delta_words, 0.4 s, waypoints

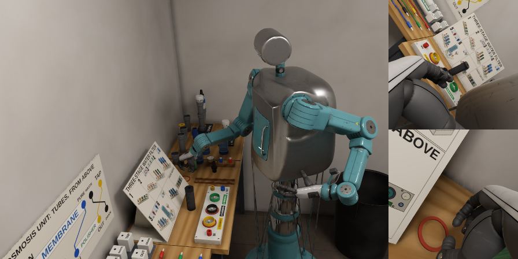R -127 966 1534, -1 100 0, -85 -1 52, 9, tips 18 30 106, 18 65 108, 6 44 74. L 325 798 1146, -39 -3 92, 87 -34 35, 96, tips 15 12 123, 21 -106 124, 4 -106 125. Base. Camera 1017, -4 42 91, 100 9 0

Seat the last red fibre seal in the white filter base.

R right 2 near 3 tipaway 0 open 1t500499500i500497499m500500500 L right 0t500500500 B500500500
